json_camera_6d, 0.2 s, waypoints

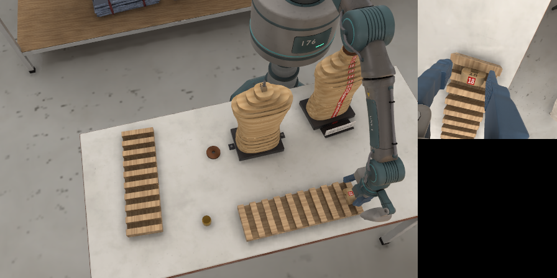R 483 201 1260, 4 47 88, 23 85 -47, 66. Base. Camera 1283, -5 -48 -88
{"arm": {"position": [0.483, 0.201, 1.260], "rotation": [0.972, -0.222, 0.071, 0.229, 0.854, -0.466], "gripper": 0.066}, "base": [0.000, 0.000, 0.000]}

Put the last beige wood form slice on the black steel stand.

{"arm": {"position": [0.484, 0.206, 1.272], "rotation": [0.972, -0.222, 0.072, 0.229, 0.853, -0.468], "gripper": 0.066}, "base": [0.000, 0.000, 0.000]}
